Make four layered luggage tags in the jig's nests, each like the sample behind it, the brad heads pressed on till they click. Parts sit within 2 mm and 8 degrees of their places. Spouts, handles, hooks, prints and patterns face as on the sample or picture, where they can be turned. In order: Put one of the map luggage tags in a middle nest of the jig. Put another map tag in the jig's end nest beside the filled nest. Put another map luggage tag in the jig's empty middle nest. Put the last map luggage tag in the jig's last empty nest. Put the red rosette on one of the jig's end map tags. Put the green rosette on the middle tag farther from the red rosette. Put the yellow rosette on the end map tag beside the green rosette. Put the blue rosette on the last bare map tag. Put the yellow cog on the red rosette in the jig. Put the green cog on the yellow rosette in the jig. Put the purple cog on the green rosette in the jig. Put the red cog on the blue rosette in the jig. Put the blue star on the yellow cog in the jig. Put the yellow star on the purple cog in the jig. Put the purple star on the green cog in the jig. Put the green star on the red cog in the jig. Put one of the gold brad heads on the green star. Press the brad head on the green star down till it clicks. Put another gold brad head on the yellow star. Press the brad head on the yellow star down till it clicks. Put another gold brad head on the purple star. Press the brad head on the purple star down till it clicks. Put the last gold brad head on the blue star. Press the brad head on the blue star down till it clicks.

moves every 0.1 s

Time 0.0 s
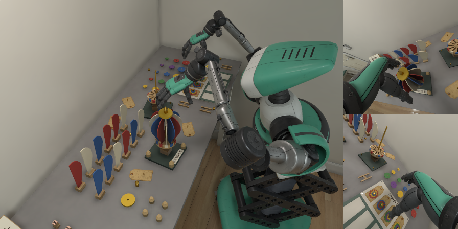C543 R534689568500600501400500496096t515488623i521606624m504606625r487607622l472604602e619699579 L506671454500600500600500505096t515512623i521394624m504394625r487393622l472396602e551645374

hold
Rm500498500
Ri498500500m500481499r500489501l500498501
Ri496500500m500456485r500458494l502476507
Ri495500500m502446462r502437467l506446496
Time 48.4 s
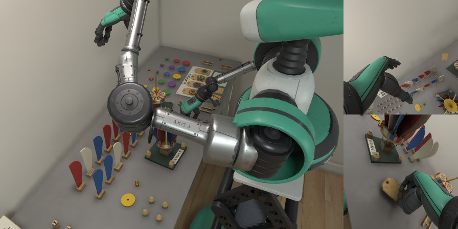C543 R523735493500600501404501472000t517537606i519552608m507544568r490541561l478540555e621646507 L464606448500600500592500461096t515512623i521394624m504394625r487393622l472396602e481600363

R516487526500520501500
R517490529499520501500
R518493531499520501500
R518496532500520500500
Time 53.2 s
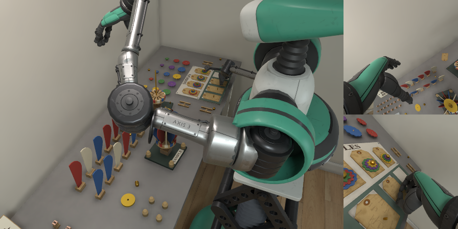C543 R575739580505599511514488598000t518537606i519552608m507544567r490541560l479540554e620671484 L464606448500600500592500461096t515512623i521394624m504394625r487393622l472396602e481600363

R500500500t500502500i500498499
R499500499t500501500i500499500
R498500499t500499500i500501500
Ri500501500
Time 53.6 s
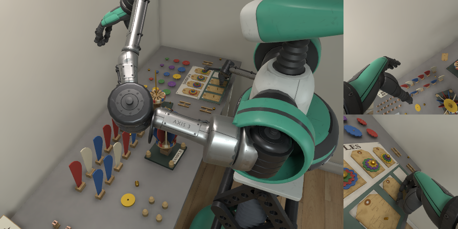C543 R575739580505599511514488598000t518536606i519553608m507544567r490541560l479540554e619671484 L464606448500600500592500461096t515512623i521394624m504394625r487393622l472396602e481600363

Rt500498500i500502500
Rt500497500i500503500
Rt500494501i499507499m500500501r500500501l500500501
Ri499508500m500500504r500499503l500499502
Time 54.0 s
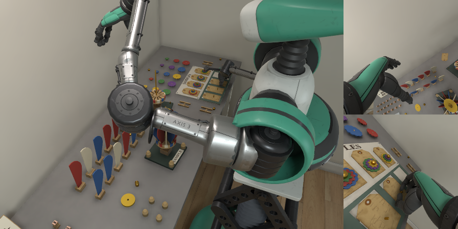C543 R575739580505599511514488598005t518531607i519558608m507544568r490541561l479540555e619671484 L464606448500600500592500461096t515512623i521394624m504394625r487393622l472396602e481600363

Rt500498500i499506500m500500505r500499504l500499504
Rm499500504r500499504
Rm499500503
Rr500500502l500500502
R500498500
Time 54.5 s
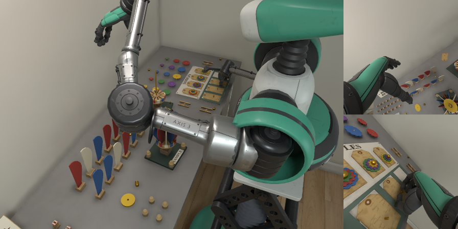C543 R575739580505599511514488598007t518531606i518563608m506543574r490540565l479539559e619671484 L464606448500600500592500461096t515512623i521394624m504394625r487393622l472396602e481600363

R500495500
R501492500
R500489500
R500482500500497500500
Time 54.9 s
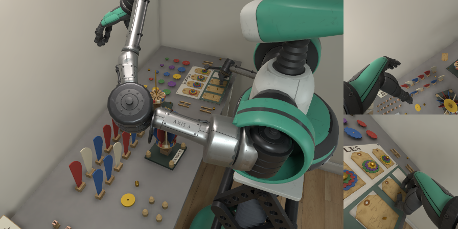C543 R575737580505599511514488598007t518531606i518563608m506543574r490540566l479539560e620671484 L464606448500600500592500461096t515512623i521394624m504394625r487393622l472396602e481600363

R500474499499494500500
R498465498499489500500
R495456496498485500500
R491451491498482500500
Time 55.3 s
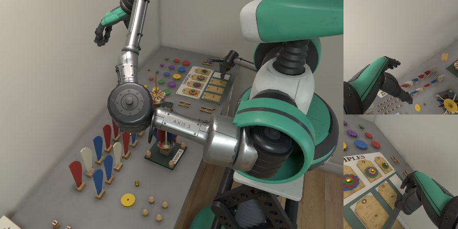C543 R574723579504599510501490599007t518531606i518563608m506543574r490540566l479539560e628666485 L464606448500600500592500461096t515512623i521394624m504394625r487393622l472396602e481600363

R486451487498481501500e524477507
R480456481498481501500
R474462476498482500500
R469470472498482500500
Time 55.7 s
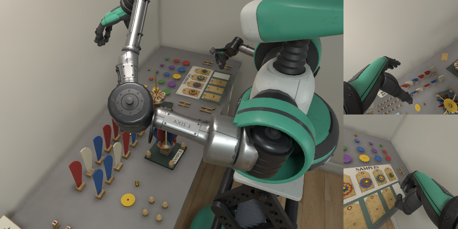C543 R568707573501600509478492597007t518531606i518563608m506543574r490540566l479539560e636658487 L464606448500600500592500461096t515512623i521394624m504394625r487393622l472396602e481600363

R465477469497481500500
R463485466497481500500
R462491465498481500500e498492510
R461496464498481500500
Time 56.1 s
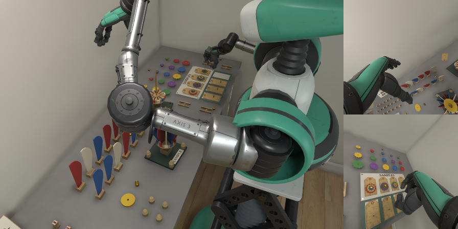C543 R551698559499600506450495587007t518531606i518563608m506543574r490540566l479539560e636655490 L464606448500600500592500461096t515512623i521394624m504394625r487393622l472396602e481600363

R461499464498481499500
R461500464498481499500
R461500464498481500500
R462502465498482500500
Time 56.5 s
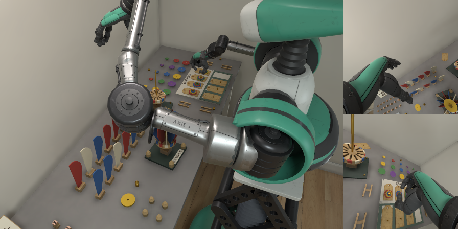C543 R537698546500600504431497573007t518531606i518563608m506543574r490540566l479539560e632653495 L464606448500600500592500461096t515512623i521394624m504394625r487393622l472396602e481600363

R464505467498482499500e482491519
R471509474498483499500
R481512484498486500500
R491511492499491500500
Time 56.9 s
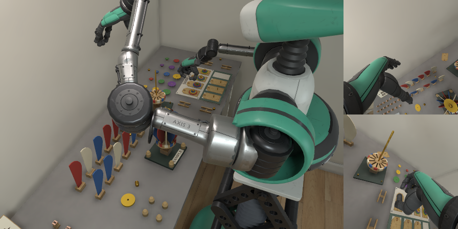C543 R522701534501600501415501552007t518531606i518563608m506543574r490540566l479539560e626650502 L464606448500600500592500461096t515512623i521394624m504394625r487393622l472396602e481600363

R497506497
hold
hold
hold
hold
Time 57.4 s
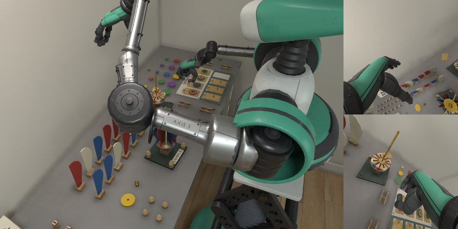C543 R522703533501600501413501549007t518531606i518563608m506543574r490540566l479539560e625650502 L464606448500600500592500461096t515512623i521394624m504394625r487393622l472396602e481600363

B499496505
B498490513
B496481523
B494474532
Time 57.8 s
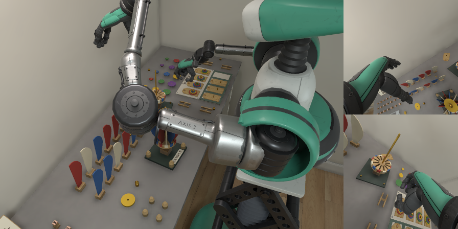C543 R518703534501600501411501545007t518531606i518563608m506543574r490540566l479539560e624650507 L464606446501600500594500465096t515512623i521394624m504394625r487393622l472396602e484600363

B493467541
B492461549
B492456554
B491453558
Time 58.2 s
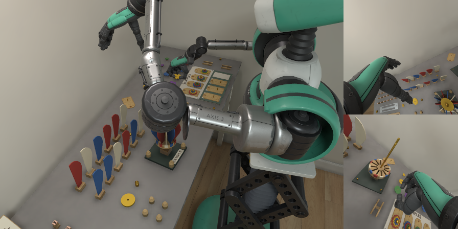C543 R509703539501600501405501533007t518531606i518563608m506543574r490540566l479539560e617650525 L468606445500600500598500478096t515512623i521394624m504394625r487393622l472396602e497600364

B491452561
B491451562
B491452561
B492454557
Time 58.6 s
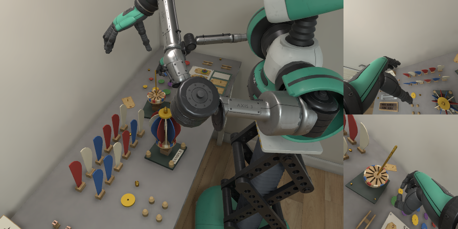C543 R495703543501600501401501516007t518531606i518563608m506543574r490540566l479539560e605650547 L471606443500600500600500495096t515512623i521394624m504394625r487393622l472396602e514600368

B492458553
B493462547
B493468541
B495475532
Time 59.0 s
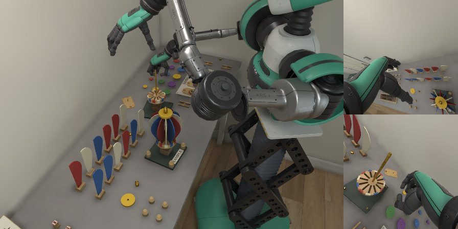C543 R485703544501600501400501503007t518531606i518563608m506543574r490540566l479539560e592650563 L474606442500600500600500508096t515512623i521394624m504394625r487393622l472396602e527600373

B496483522
B498490512
hold
hold
